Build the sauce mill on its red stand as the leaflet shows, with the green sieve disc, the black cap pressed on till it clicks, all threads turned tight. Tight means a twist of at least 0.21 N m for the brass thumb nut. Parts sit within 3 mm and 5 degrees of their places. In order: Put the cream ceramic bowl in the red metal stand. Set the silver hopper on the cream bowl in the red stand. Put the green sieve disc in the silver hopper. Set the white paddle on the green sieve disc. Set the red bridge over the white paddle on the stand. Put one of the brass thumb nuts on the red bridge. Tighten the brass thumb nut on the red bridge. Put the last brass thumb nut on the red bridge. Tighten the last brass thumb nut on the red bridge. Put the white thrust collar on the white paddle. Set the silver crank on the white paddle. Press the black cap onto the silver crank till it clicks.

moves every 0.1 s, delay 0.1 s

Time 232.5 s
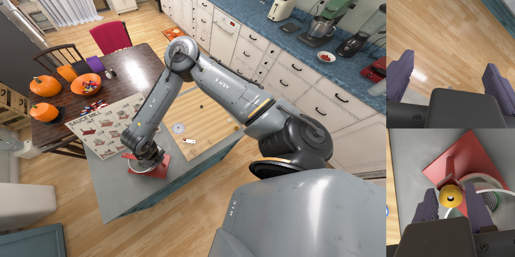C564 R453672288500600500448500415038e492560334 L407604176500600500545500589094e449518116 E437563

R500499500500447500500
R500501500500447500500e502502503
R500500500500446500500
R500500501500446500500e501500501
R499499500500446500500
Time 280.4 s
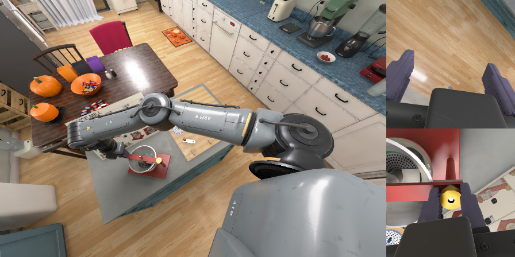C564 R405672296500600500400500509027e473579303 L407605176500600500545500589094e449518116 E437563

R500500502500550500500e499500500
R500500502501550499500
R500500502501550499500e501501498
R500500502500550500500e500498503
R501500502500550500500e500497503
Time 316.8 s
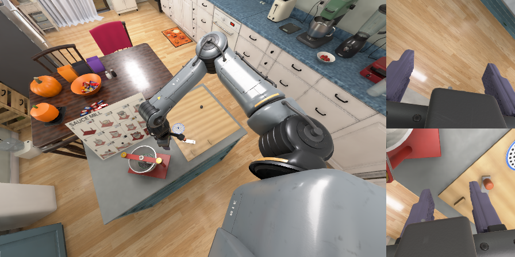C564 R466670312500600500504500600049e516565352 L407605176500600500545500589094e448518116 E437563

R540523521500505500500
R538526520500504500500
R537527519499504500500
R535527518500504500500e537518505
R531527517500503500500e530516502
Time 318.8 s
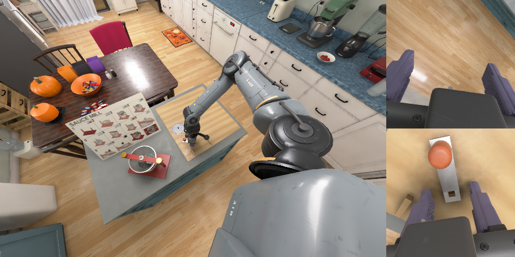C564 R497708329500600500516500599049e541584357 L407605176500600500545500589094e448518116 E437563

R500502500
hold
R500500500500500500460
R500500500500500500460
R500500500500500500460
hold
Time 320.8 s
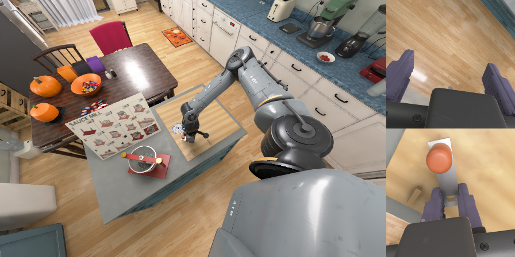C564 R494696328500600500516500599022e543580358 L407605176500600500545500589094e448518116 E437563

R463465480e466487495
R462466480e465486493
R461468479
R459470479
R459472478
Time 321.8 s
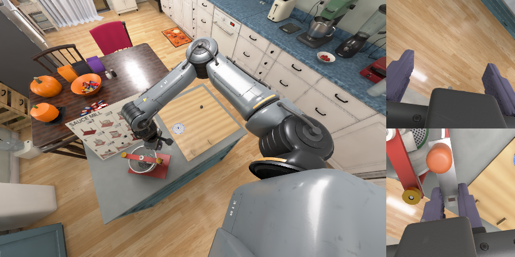C564 R450662304500600500516500599022e504566345 L407605176500600500545500589094e449518116 E437563

R457482478e468488470
R463490480e471491469
R471497484e477491473
R483504492e487496484
R495509498
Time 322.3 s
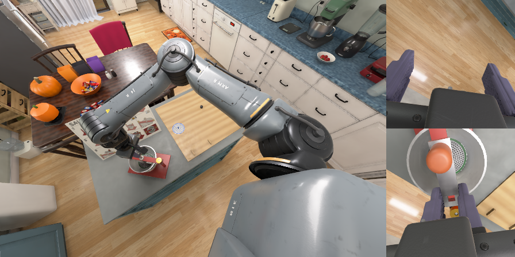C564 R429655292500600500517500599022e487558328 L407605176500600500545500589094e449518116 E437563

R501507501
hold
R500500500
hold
hold
R500503500
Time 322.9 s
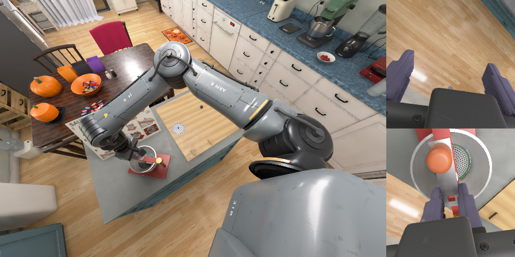C564 R428658292500600500517500599022e486559327 L407605176500600500545500589094e449518116 E437563

R500508500
R500514499
R500517499501500499500
R500515500
R499512501
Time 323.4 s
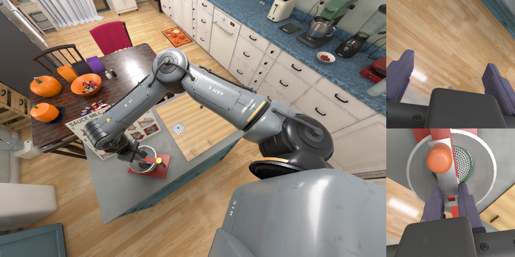C564 R428664292501600500517500599022e485563326 L407605176500600500545500589094e449518116 E437563

R500511501500499501500
R500512500500498501500
R500510500
R500507500
R500504500
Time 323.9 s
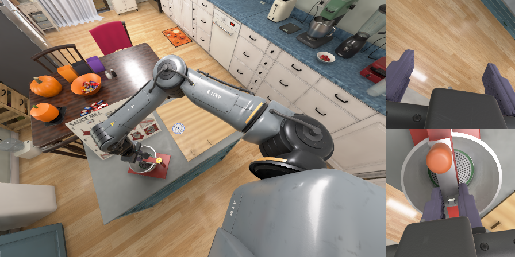C564 R428670292500600501515499599022e484567325 L407605176500600500545500589094e449518116 E437563

hold
hold
R500501500500500500516
hold
hold
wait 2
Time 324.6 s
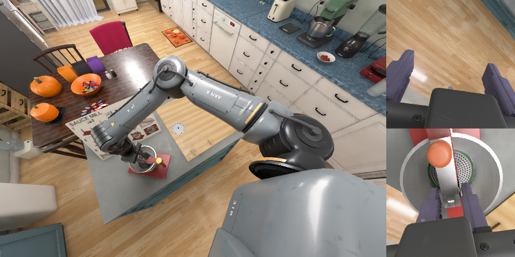C564 R428671292500600500515500599037e484567325 L407605176500600500545500589094e449518116 E437563

hold
hold
hold
hold
R500496500
R500489500
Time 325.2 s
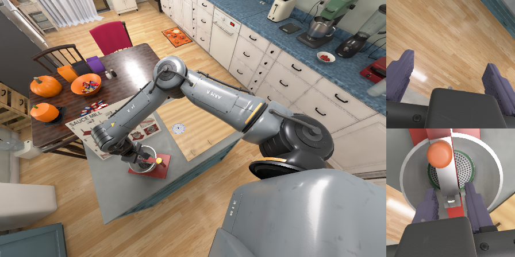C564 R428671292500600500515500599038e484567325 L407605176500600500545500589094e449518116 E437563

R500480500
R500474501e503481503
R505474506500498500500
R511480515500496499512
R520494526500494499500
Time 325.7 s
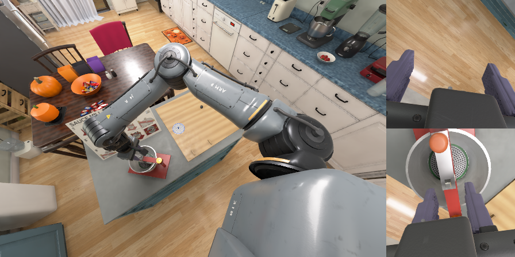C564 R429659294500600501513499599038e486560327 L407605176500600500545500589094e449518116 E437563

R527507535499492500500
R531513539500490500500e530500529
R532514540500490500500e531498526
R531513539500490500500
R531513539500490500500
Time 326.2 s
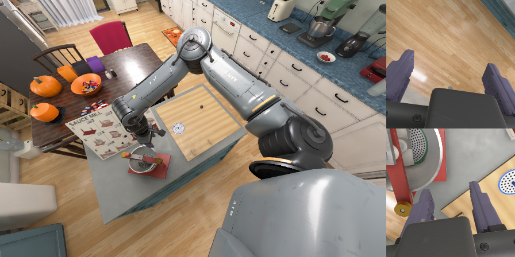C564 R445663314500600500496500600050e501558341 L407605176500600500545500589094e449518116 E437563

R530513539500490500500
R531514540500490500500
R531513539500490500500
R531513539500491500500e533509514
R530513539500491500500e536513514
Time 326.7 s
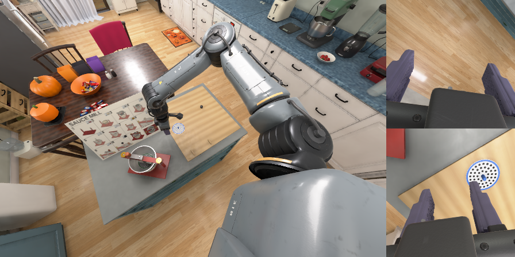C564 R462670336500600500476500597050e519560353 L407605176500600500545500589094e449518116 E437563

R531514539500490500500e537516512
R531513540500490500500e537517510
R532513540500490500500
R531513540500490500500
R530513539500490500500
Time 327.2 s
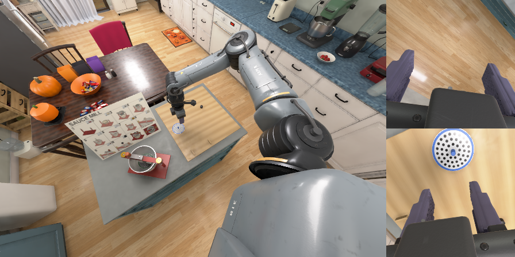C564 R479677358500600500458500591050e539568359 L407605176500600500545500589094e449518116 E437563

R531513539500490500500
R530513539501490500500
R530513539501490500500
R531513539500490500500
R531513540500490500500e512509499
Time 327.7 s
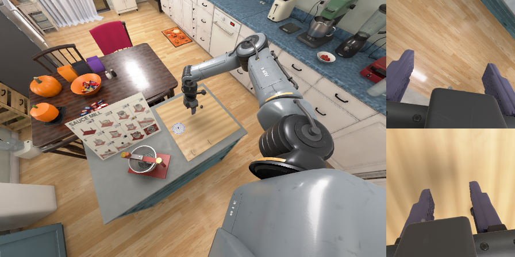C564 R496685380500600500442500581050e551571360 L407605176500600500545500589094e449518116 E437563

R530513539500491500500e508511499
R530513538500491500500
R527513536501491500500
R521516527501493500500
R513519516500496500500
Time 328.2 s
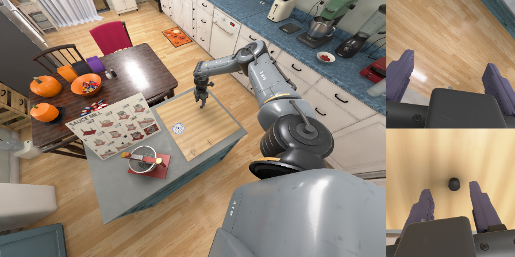C564 R512693401500600500428500570050e553576360 L407605176500600500545500589094e449518116 E437563

R506517507500498500500e495514497
R501512502
R500506500
hold
hold
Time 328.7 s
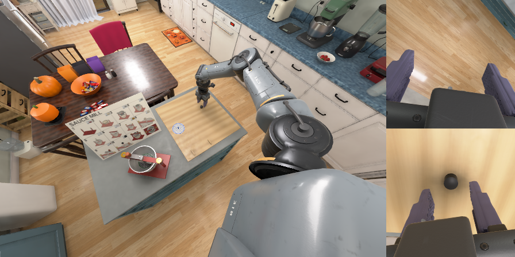C564 R514699404500600500426501568050e550582359 L407605176500600500545500589094e449518116 E437563

R500500500
R500501500
R500505500
R500510500
R500516499501500501500
R500520500
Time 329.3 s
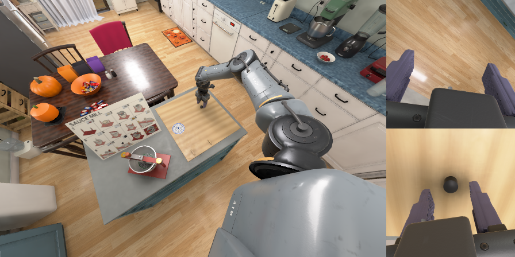C564 R514703404500600500426500568050e549583358 L407605176500600500545500589094e449518116 E437563

R501518500
R499512500
R500505500
hold
R500500501
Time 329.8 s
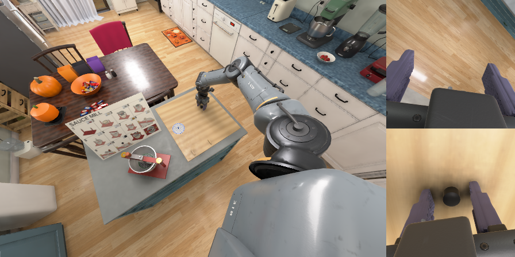C564 R514710404500600501426499568050e546589357 L407605176500600500545500589094e449518116 E437563

R500500500500500500460
R500500500500500500460
R500500501500500500460
hold
hold
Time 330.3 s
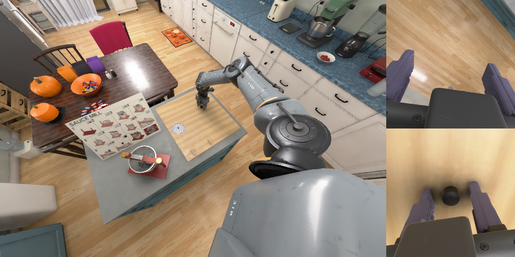C564 R514710404500600500426499568050e546589357 L407605176500600500545500589094e449518116 E437563

hold
hold
hold
R500500500500500500464
hold
hold
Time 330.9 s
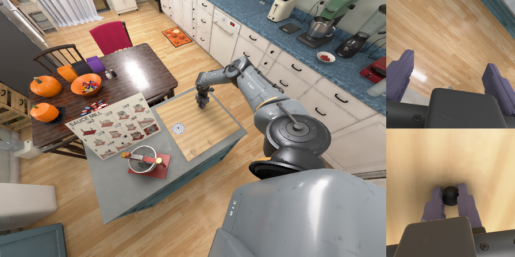C564 R514710404500600501426499568021e546589357 L407605176500600500545500589094e449518116 E437563

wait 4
R500495500
R500488499
R499479499
R496473495
R486474482
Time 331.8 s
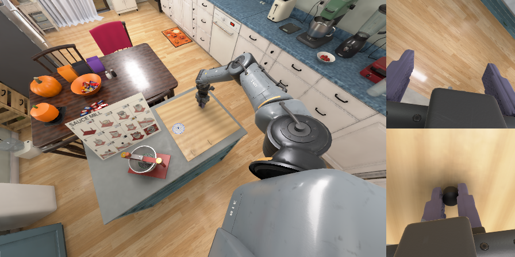C564 R514704404499600501426499568021e549585358 L407605176500600500545500589094e449518116 E437563

R476479468
R470483461e502487502
R470484461499499499500
R470483461
R469484460500499500500
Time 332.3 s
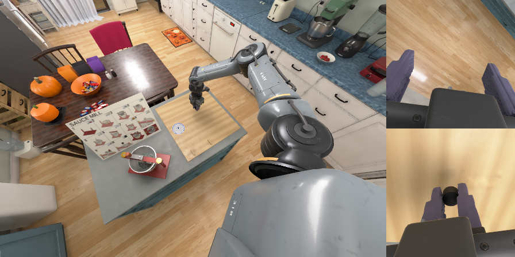C564 R501693387500600501426499567021e553577359 L407605176500600500545500589094e449518116 E437563

R469484460
R469484460
R469483461499499500500e480495500
R470483461e479493499
R470483461e476494498
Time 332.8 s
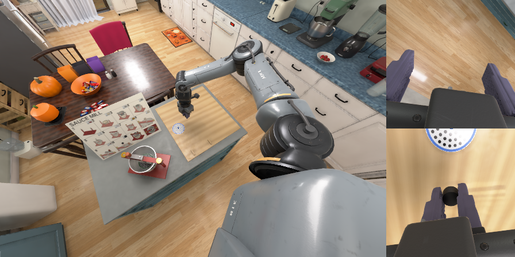C564 R484683365500600501425499566021e547574360 L407605176500600500545500589094e449518116 E437563

R469484460500499500500
R469484460
R469483460
R469483461500499500500
R469484461
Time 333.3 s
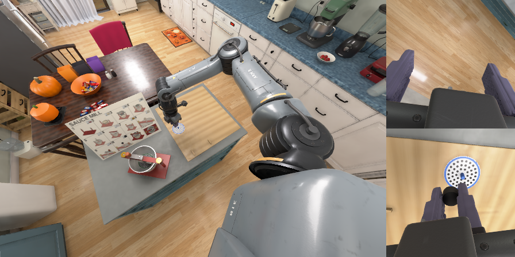C564 R467673343500600501424499565021e532572357 L407605176500600500545500589094e449518116 E437563

R469484461e463493487
R469483460
R470483460499499500500e463488483
R470484460e461479478 Le500501500
R469483461500499500500e461477475
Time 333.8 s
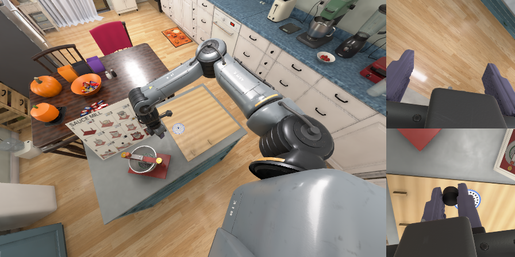C564 R450664320499600500423499564021e512568349 L407605176500600500545500589094e448518116 E437563

R469483461e463483472
R470484461500499500500e465483469
R472485462e468486468
R475490469e475493473
R481499476
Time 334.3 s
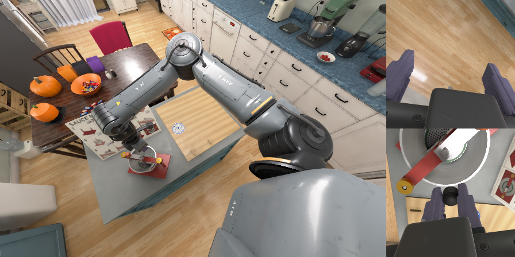C564 R434655298500600501422499563021e492558333 L407605176500600500545500589094e449518116 E437563

R490506487
R497509496
R500506500
R501503500
hold
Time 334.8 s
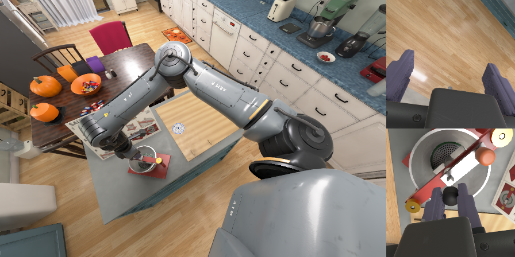C564 R428657292500600500422499563021e486559327 L407605176500600500545500589094e449518116 E437563

hold
R500504500500499500500
R500508500
R500514500
R499517500
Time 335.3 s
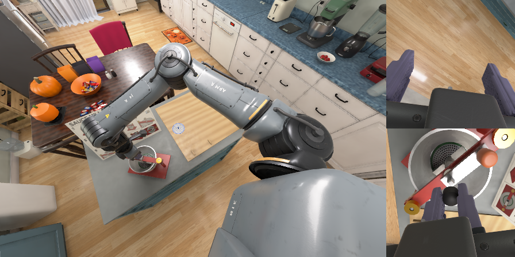C564 R429659292500600500422500562021e486560327 L407605176500600500545500589094e449518116 E437563

R499516500
R500512500
R500510501
R500510500
R500509500
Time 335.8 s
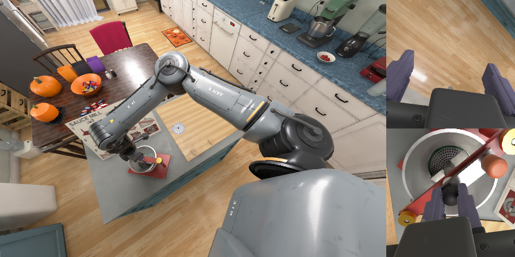C564 R428667292500600500422499562021e485565326 L407605176500600500545500589094e449518116 E437563

R500508500
R500508500
hold
R501508500
hold
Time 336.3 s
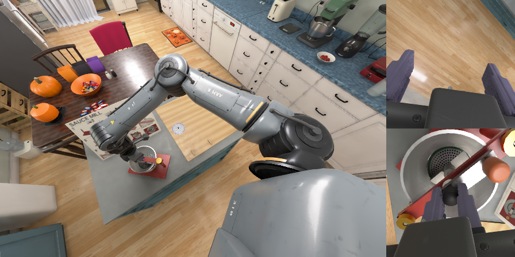C564 R428668292500600500422500562021e485566326 L407605176500600500545500589094e449518116 E437563

hold
R501506500
R501504500
R500502500
R500499500
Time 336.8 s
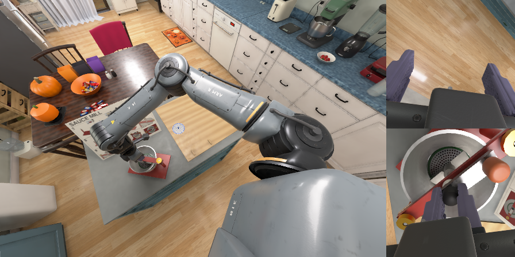C564 R428668292500600500422499562021e485566326 L407605176500600500545500589094e449518116 E437563

R500497500
R500496500
R500496500
hold
hold
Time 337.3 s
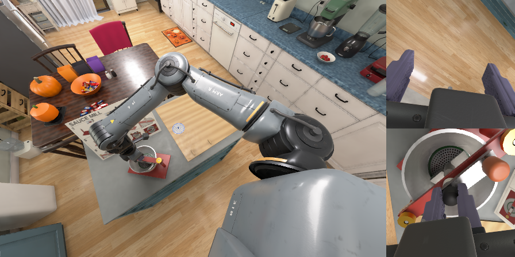C564 R429667292500600500422499562021e485566326 L407605176500600500545500589094e449518116 E437563

hold
R500502500
R500504500
R501505500
R501505500
R501503500
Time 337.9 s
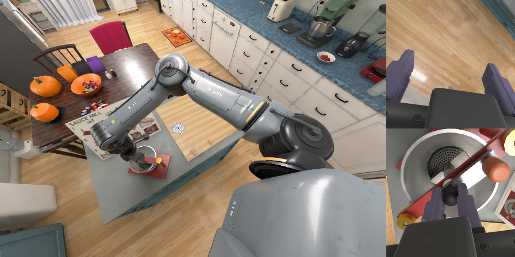C564 R429668292499600500422499562021e485566326 L407605176500600500545500589094e449518116 E437563

R501502500
hold
hold
R501502500500500500517
hold
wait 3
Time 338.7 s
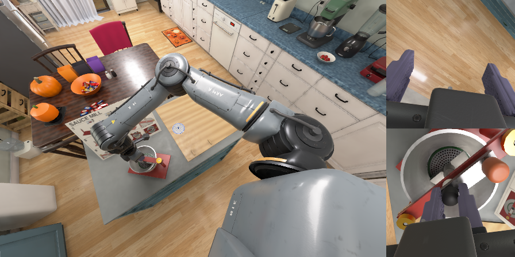C564 R429668292499600500422499562030e485566327 L407605176500600500545500589094e449518116 E437563

hold
hold
hold
R500495500500500500512
R500488500e501489501
R501479501
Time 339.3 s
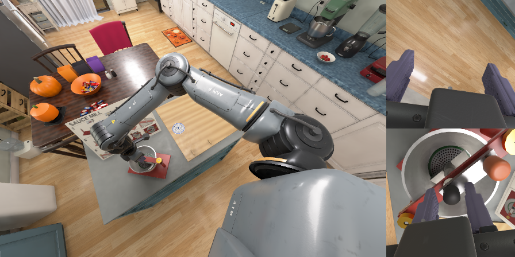C564 R429667292499600500422499562038e485566327 L407605176500600500545500589094e449518116 E437563

R504472502500499499540
R513472510500500500540
R523477519500500500540
R534485527500500499534
R539491530e536490531
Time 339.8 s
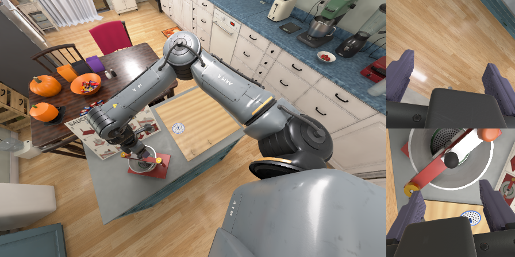C564 R436653298499600501422499562078e492557333 L407604176500600500545500589094e449517116 E437563

R541494531
R539495531
R534496527
R528496521
R519497514
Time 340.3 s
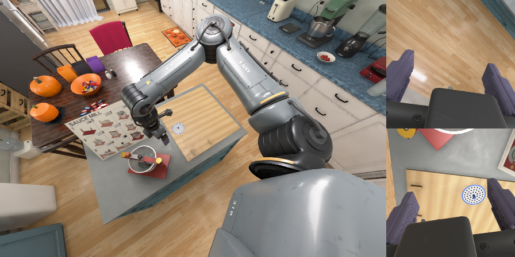C564 R457650314500600500422499562094e513554349 L407605176500600500545500589094e449518116 E437563

R511498509
R505499504
hold
hold
hold
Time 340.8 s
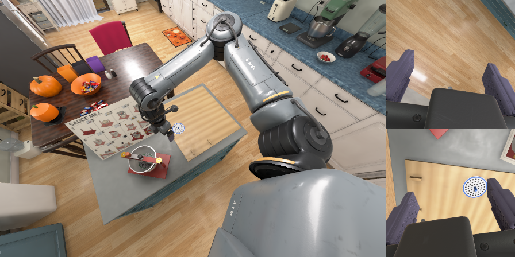C564 R461649318500600500422500562094e520554352 L407605176500600500545500589094e449518116 E437563

hold
hold
hold
hold
hold
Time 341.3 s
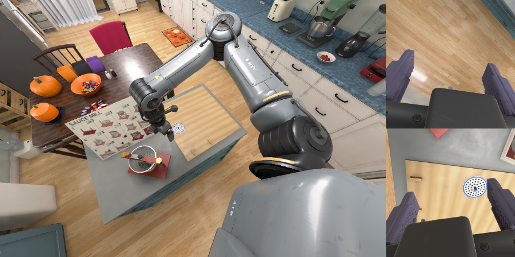C564 R461649318500600500422500562094e520554352 L407605176500600500545500589094e449518116 E437563

done
